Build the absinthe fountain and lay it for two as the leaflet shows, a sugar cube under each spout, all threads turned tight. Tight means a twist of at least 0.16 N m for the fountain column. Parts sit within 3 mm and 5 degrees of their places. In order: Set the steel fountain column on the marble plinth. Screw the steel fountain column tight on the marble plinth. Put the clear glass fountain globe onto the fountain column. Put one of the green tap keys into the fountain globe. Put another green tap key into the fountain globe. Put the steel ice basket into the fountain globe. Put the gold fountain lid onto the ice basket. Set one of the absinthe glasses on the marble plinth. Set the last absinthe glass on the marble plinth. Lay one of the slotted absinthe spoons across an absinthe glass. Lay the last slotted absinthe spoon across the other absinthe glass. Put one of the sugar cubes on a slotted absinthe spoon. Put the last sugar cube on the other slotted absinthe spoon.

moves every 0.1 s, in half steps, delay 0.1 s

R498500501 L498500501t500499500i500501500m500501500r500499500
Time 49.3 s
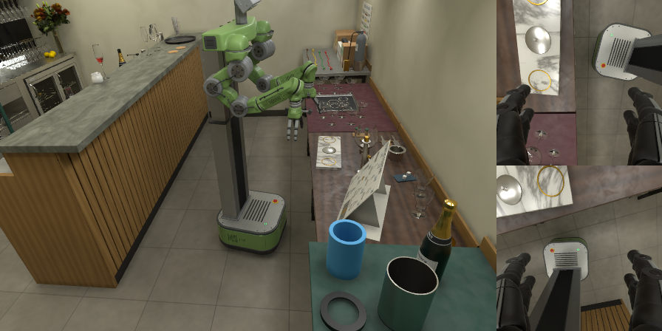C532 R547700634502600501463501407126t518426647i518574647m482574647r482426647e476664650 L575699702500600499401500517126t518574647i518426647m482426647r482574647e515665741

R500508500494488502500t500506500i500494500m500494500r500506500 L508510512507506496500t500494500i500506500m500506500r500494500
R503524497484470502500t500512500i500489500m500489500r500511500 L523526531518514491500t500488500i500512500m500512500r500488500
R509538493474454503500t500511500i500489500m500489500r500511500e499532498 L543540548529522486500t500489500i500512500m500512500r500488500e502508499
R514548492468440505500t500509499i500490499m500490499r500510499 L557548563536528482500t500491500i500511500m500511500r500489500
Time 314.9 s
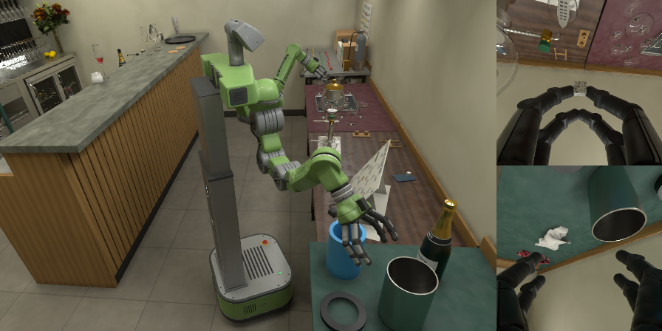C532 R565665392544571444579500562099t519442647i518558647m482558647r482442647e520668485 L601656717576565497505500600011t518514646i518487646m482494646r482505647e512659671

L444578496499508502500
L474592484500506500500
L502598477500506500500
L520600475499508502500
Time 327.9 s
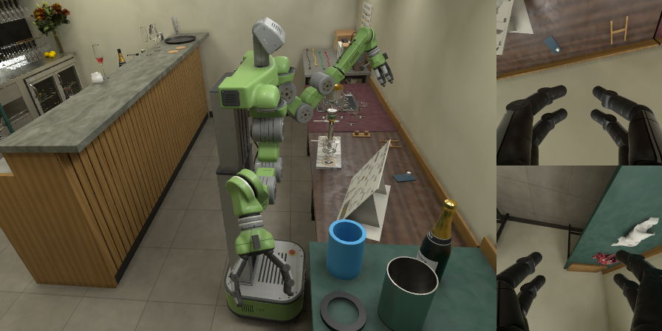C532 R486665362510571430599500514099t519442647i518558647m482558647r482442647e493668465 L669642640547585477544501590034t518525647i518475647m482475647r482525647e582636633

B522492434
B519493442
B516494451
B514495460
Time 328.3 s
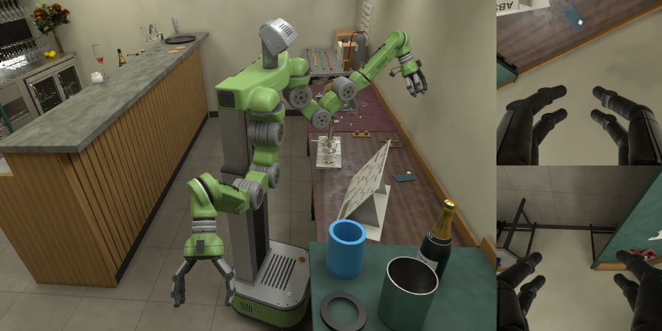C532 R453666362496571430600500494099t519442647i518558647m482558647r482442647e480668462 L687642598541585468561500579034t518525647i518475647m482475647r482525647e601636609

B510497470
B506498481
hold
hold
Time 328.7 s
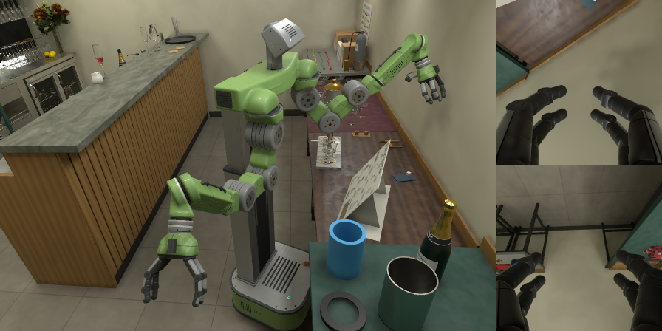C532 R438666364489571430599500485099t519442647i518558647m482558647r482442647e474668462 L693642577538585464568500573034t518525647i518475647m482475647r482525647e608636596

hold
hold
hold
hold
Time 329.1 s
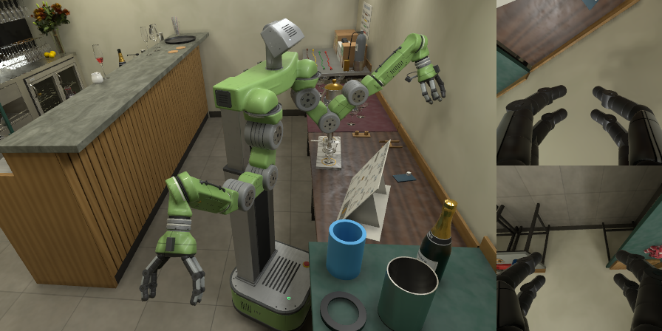C532 R437665365489571430599500484099t519442647i518558647m482558647r482442647e474668462 L693642578538585464568500573034t518525647i518475647m482475647r482525647e609636596

hold
hold
hold
L499524503499502498500
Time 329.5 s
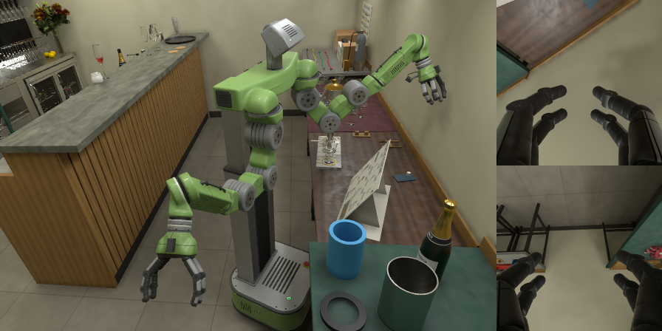C532 R438666364489571430599500484099t519442647i518558647m482558647r482442647e474668462 L693642577538585464568500573034t518525647i518475647m482475647r482525647e609636596

L501554502496506497500
L504576503496508496500
L503586505496510496500
L500596509496510497500
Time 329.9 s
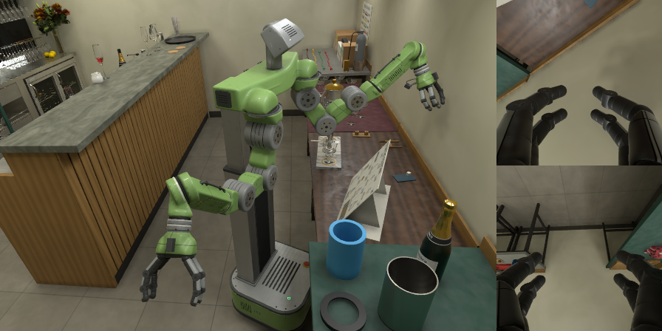C532 R437665365489571430599500484099t519442647i518558647m482558647r482442647e474668461 L693652577539584461571500571034t518525647i518475647m482475647r482525647e607645596

L498598514496512497500
L494596528496512497500
L488588542499514498500
L480562562504514503500
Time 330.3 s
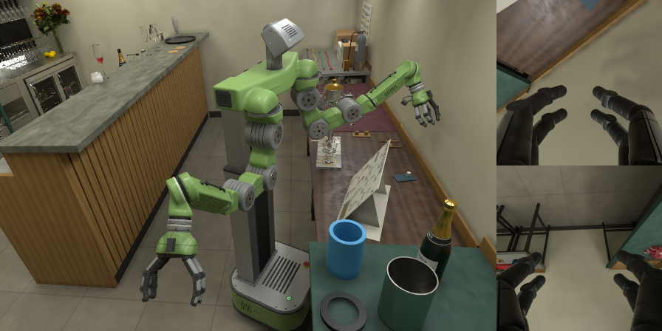C532 R437665365489571430599500484099t519442647i518558647m482558647r482442647e474668461 L693672580537582456576500564034t518525647i518475647m482475647r482525647e604659599

L474538578507512505500
L475542580506512504500
L481560570504512503500
L490580547501510502500
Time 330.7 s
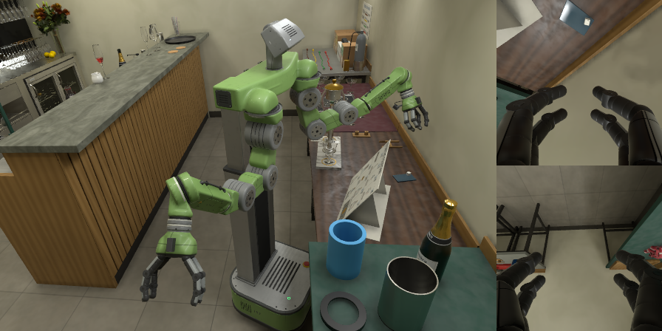C532 R437665365489571430599500484099t519442647i518558647m482558647r482442647e474668461 L688684594531584456582500557034t518525647i518475647m482475647r482525647e602664605

L498592528500508500500
L505600513496506497500
L508600507496506496500
L508600503496506496500
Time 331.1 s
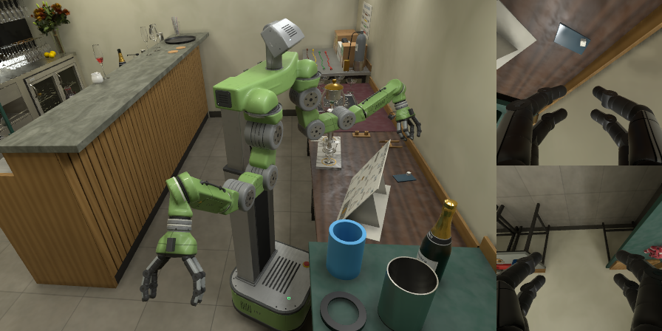C532 R438665365489571430599500484099t519442647i518558647m482558647r482442647e474668461 L688703601528584453586500551034t518525647i518475647m482475647r482525647e601673608

L509598500496504496500
L510592497494504496500
L510580497494504496500
L507564496
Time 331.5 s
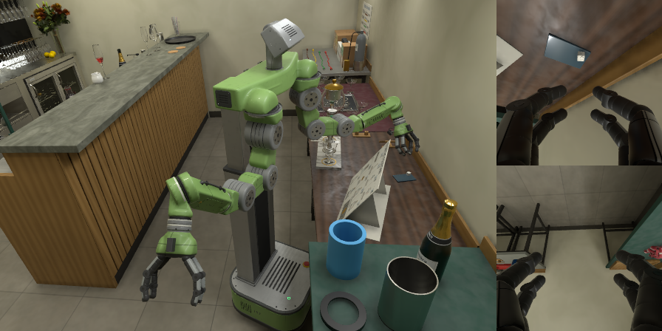C532 R437665365489571430599500484099t519442647i518558647m482558647r482442647e474668461 L690724601527581448588500547034t518525647i518475647m482475647r482525647e601682609

L505552497498500496500
L503536496498500496500
L502522499
L502512499499500498500
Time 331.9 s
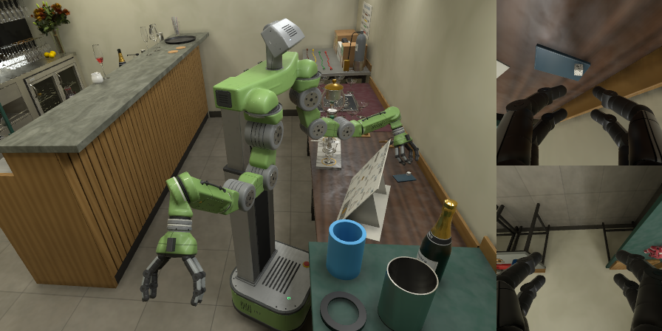C532 R438665365489571430599500484099t519442647i518558647m482558647r482442647e474668461 L692736600528579446589500546034t518525647i518475647m482475647r482525647e601686609

L500506500
L498504501
L499500503500500500500
hold
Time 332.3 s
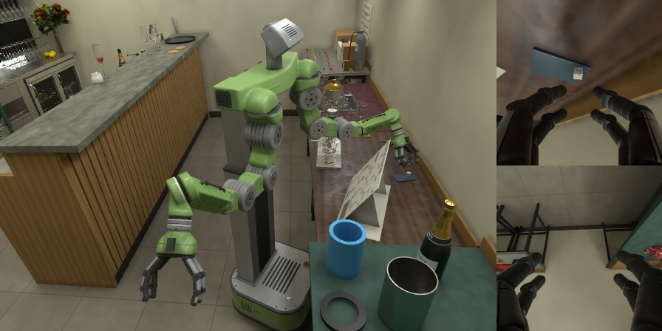C532 R437665365489571430599500484099t519442647i518558647m482558647r482442647e474668461 L692738600528579445589500546034t518525647i518475647m482475647r482525647e601687609

hold
L500498500
hold
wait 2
L502520490500504500500
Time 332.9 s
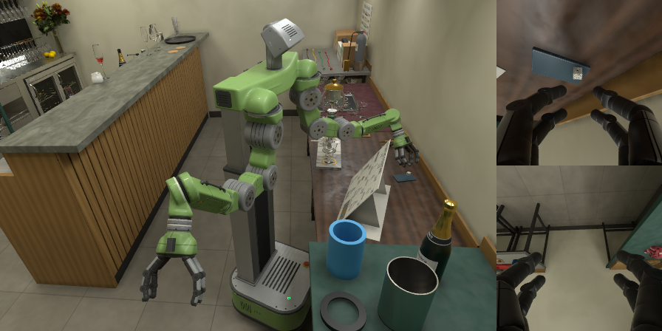C532 R438665365489571430599500484099t519442647i518558647m482558647r482442647e474668461 L692738600528579445589500546034t518525647i518475647m482475647r482525647e602687609

L504542480500506500500
L504554478498506501500
L506548481
L504530489
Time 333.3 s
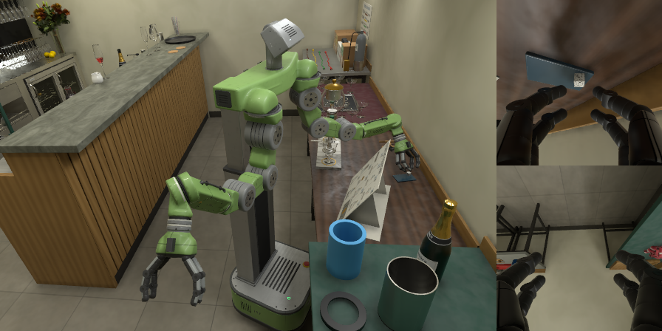C532 R437665365489571430599500484099t519442647i518558647m482558647r482442647e474668461 L693746596526579444591500542034t518525647i518475647m482475647r482525647e604688608

L499508498
L497498504502500499500
hold
Lt500497500i500503500m500503500r500497500
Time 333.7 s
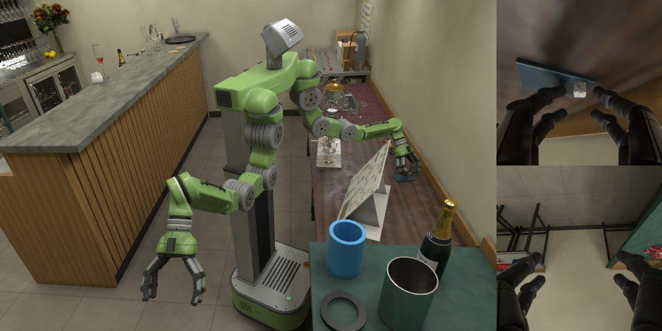C532 R438665365489571430599500484099t519442647i518558647m482558647r482442647e474668462 L693750595526579444591500542034t518525647i518475647m482475647r482525647e604689608

L500498500t500494500i500505500m500505500r500495500
Lm500505500r500495500
Lt500494500i500505500m500505500r500495500
Lt500495500i500505500m500505500r500495500
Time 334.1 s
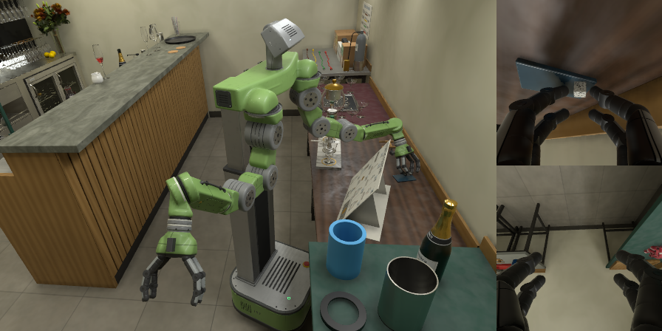C532 R438665365489571430599500484099t519442647i518558647m482558647r482442647e474668461 L693750595526579444591500542025t518520647i518479647m482479647r482521647e604689608

Lt500495500i500505500m500505500r500495500
Lt500495500i500505500m500505500r500495500
Lt500495500i500505500m500505500r500495500
Lt500499500i500501500m500505500r500495500
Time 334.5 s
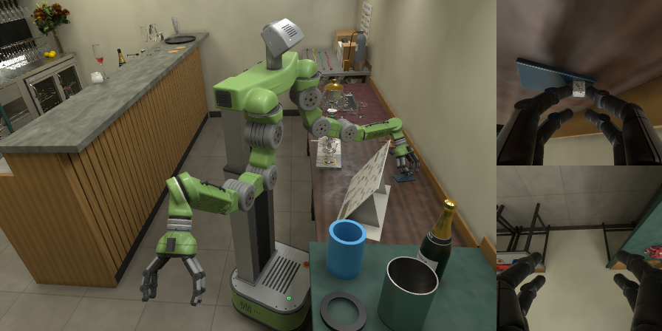C532 R437665365489571430599500484099t519442647i518558647m482558647r482442647e474668462 L693750595526579444591500542014t518514647i518484647m482485647r482515647e604689608

Lm500505500r500495500
Li500500499m500505500r500495500
Lm500505500r500494500
Lm500506500r500494500
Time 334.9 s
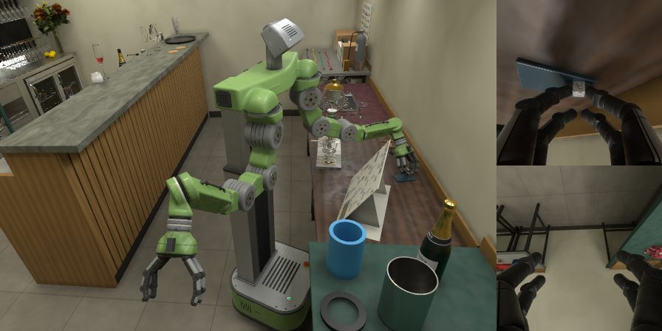C532 R437665365489571430599500484099t519442647i518558647m482558647r482442647e474668461 L693750595526579444591500542014t518514647i518484647m482490647r482510647e604689608

Lt500496498i500505498m500504498r500496498
Lt500492497i500510497m500508496r500493496
Lt500489496i500515495m500512493r500488493
hold
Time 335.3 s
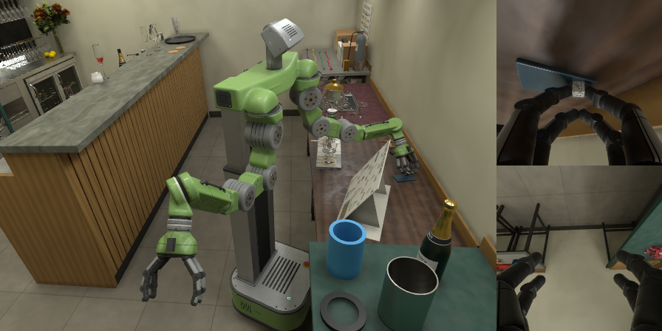C532 R437665365489571430599500484099t519442647i518558647m482558647r482442647e474668461 L693750595526579444591500542012t518513646i518484646m482494646r482506646e604689608

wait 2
L498494501
L498490501
L499484503
L498480501
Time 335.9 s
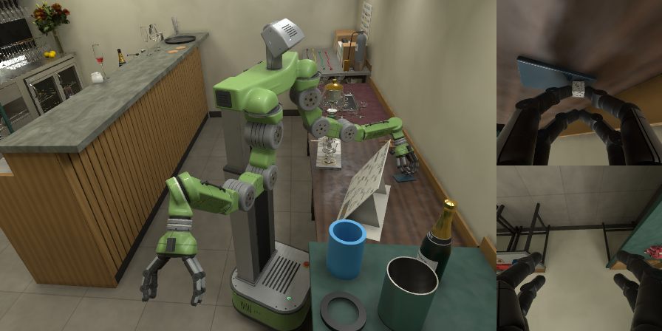C532 R438665365489571430599500484099t519442647i518558647m482558647r482442647e474668461 L694748595526579444591500542011t518512647i518485646m482494646r482506646e604688608

L498474501
L500470500
L498474501
L498480501
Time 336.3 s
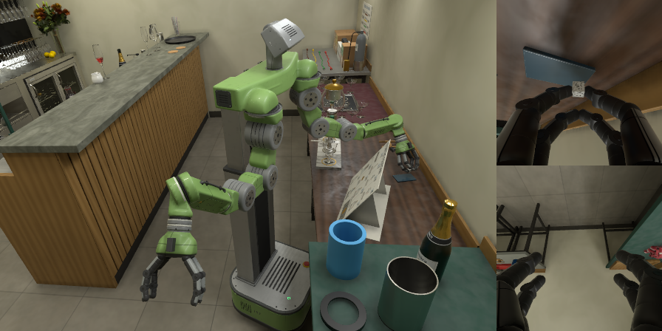C532 R437665365489571430599500484099t519442647i518558647m482558647r482442647e474668462 L693743595526579444591500542011t518512647i518485646m482494646r482506646e604687607

L498488501
hold
hold
hold
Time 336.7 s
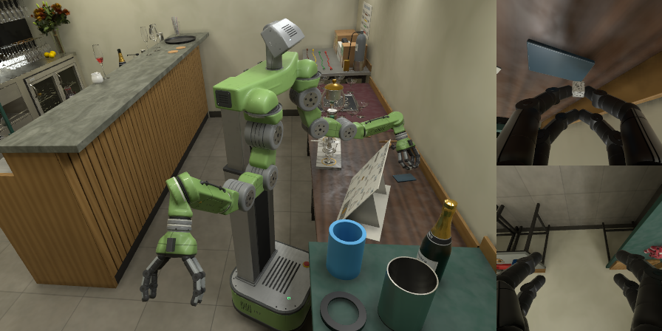C532 R437665365489571430599500484099t519442647i518558647m482558647r482442647e474668461 L693741594526579444591500542011t518512647i518485646m482494646r482506646e604687607

L492484506500486500500
L483466511500470500500
L476454514500458500500
L471448514500452500500
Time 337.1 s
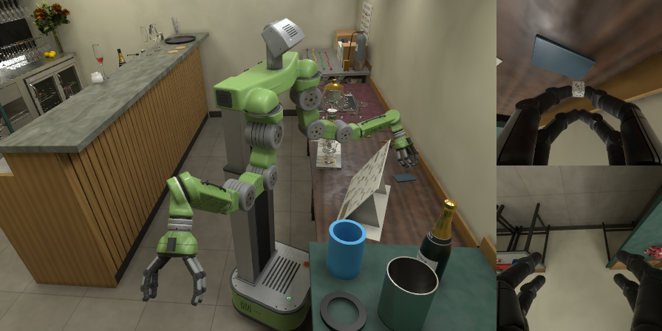C532 R438665365489571430599500484099t519442647i518558647m482558647r482442647e474668462 L692736596534579449584500555011t518512647i518485646m482494646r482506646e599689606

L470444515498446501500
L471444517498444501500
L473448518500444500500
L476452519500444500500
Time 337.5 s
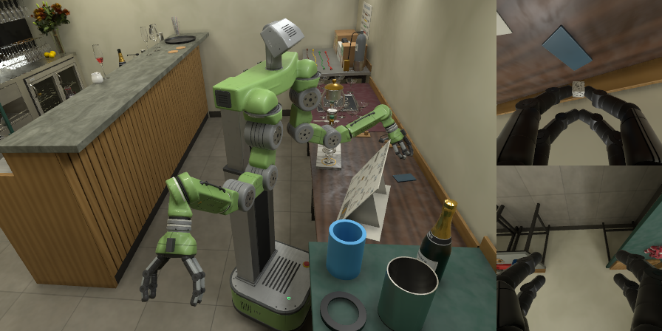C532 R437665365489571430599500484099t519442647i518558647m482558647r482442647e474668462 L686724600551579466555500583011t518512647i518485646m482494646r482506646e584692601

L478456518498446501500
L479462517498450501500
L482470513498460501500
L488476511500468500500
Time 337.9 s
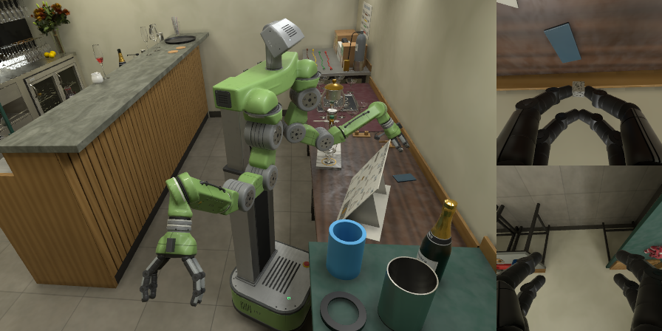C532 R437666364489571430599500484099t519442647i518558647m482558647r482442647e474668461 L681715604560579487520501598011t518512647i518485646m482494646r482506646e574693597

L495486507500480500500
L498496505
hold
hold
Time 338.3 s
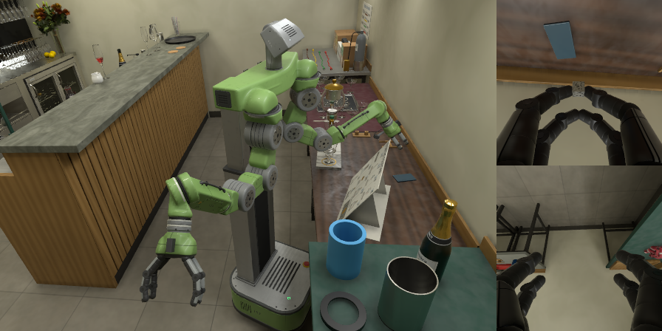C532 R437666364489571430599500484099t519442647i518558647m482558647r482442647e474668461 L680713605561579495508501600011t518512647i518485646m482494646r482506646e572692595

hold
hold
L500502500
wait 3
L499500503 B499498502
